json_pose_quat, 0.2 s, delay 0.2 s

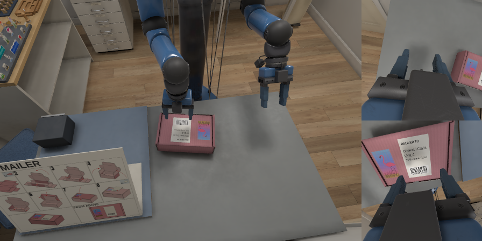R 460 -153 144, 4 0 -100, -17 -99 0, 80. L 496 180 209, 64 0 -76, -1 -100 -1, 56. Base. Camera 845 -177 761, -50 4 -86, 12 99 -2
{"right": {"position": [0.460, -0.153, 0.144], "rotation": [0.001, 0.996, -0.087, 0.018], "gripper": 0.080}, "left": {"position": [0.496, 0.180, 0.209], "rotation": [0.003, -0.939, 0.005, -0.343], "gripper": 0.056}, "base": [0.000, 0.000, 0.000]}

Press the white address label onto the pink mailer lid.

{"right": {"position": [0.461, -0.153, 0.144], "rotation": [0.001, 0.996, -0.087, 0.016]}, "left": {"position": [0.498, 0.180, 0.208]}}
